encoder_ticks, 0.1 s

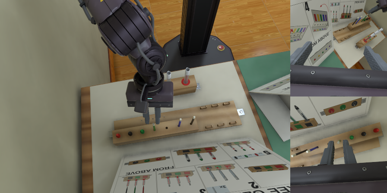R joints 59 54 -79 86 -54 -28 -61, 566 -308 888, 36 -5 -93, -15 -99 -1, 18. L joints -39 57 11 128 -32 0 -116, 402 180 999, 55 -66 -51, -59 -74 33, 110. Torso joints 830. Base. Camera 740 -288 1426, -41 -6 -91, 9 99 -11
2717,2668,1147,3031,1434,1729,1357,18,1604,2694,2172,3509,1679,2053,726,110,830,0,0,2048

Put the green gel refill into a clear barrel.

2712,2660,1144,3018,1446,1720,1358,18,1602,2694,2173,3509,1679,2054,725,110,830,0,0,2048
